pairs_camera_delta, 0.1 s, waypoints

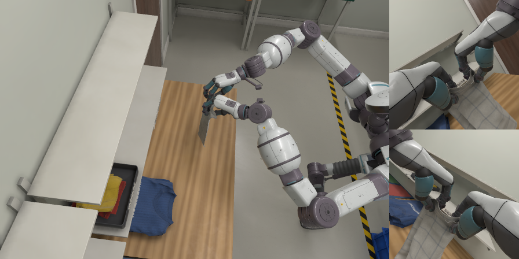R 77 -151 1393, -54 61 58, -78 -11 -61, 0, tips 22 49 152, 30 67 155, 5 68 154. L 72 -80 1341, -52 32 79, 76 61 25, 0, tips 21 -51 151, 30 -69 154, 6 -68 153. Base. Camera 2194, 7 -58 -81

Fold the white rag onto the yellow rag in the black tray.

R: position x=+0 y=+0 z=+0 thumb thumb_x=+1 thumb_y=+9 thumb_z=-3 index index_x=-1 index_y=-9 index_z=-3 middle middle_x=+0 middle_y=-1 middle_z=+0 | L: position x=+0 y=+0 z=+0 rotation rx=+0.0 ry=+0.1 rz=-0.1 thumb thumb_x=+1 thumb_y=-4 thumb_z=-1 index index_x=+0 index_y=+4 index_z=-1 middle middle_x=+0 middle_y=+0 middle_z=+1 | base forward=+7 left=-56 turn_left=+4.1
